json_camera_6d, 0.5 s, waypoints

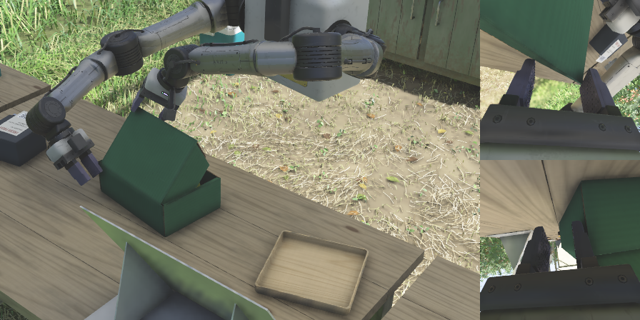R -362 35 1764, 59 81 7, 53 -45 72, 32. L -218 -120 1765, -54 60 59, -84 -43 -33, 61. Base. Camera 1846, 1 -84 -54
{"right": {"position": [-0.362, 0.035, 1.764], "rotation": [-0.612, 0.386, 0.690, 0.531, -0.446, 0.720], "gripper": 0.032}, "left": {"position": [-0.218, -0.120, 1.765], "rotation": [-0.057, 0.677, -0.734, -0.839, -0.431, -0.332], "gripper": 0.061}, "base": [0.000, 0.000, 0.000]}

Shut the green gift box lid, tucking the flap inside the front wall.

{"right": {"position": [-0.362, 0.035, 1.764], "rotation": [-0.612, 0.387, 0.690, 0.530, -0.447, 0.721], "gripper": 0.032}, "left": {"position": [-0.201, -0.089, 1.804], "rotation": [-0.070, 0.547, -0.834, -0.748, -0.582, -0.319], "gripper": 0.060}, "base": [0.000, 0.000, 0.000]}
